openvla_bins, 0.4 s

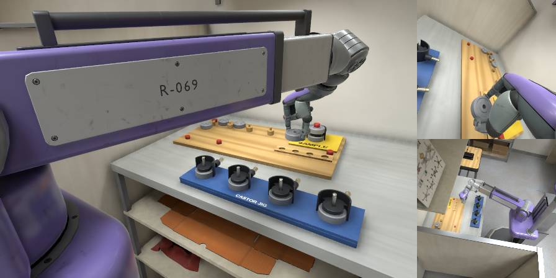R 227 -21 657, 7 91 40, -33 -35 87, 23, tips 15 15 122, 14 72 123, 7 33 70, -8 29 64, -17 31 57. Base. Camera 365, -7 -92 -39

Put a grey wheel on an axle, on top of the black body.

134 163 45 125 82 107 20 128 128 128 128 128 128 128 128 128 128 128 128 128 128 128 128 128 128
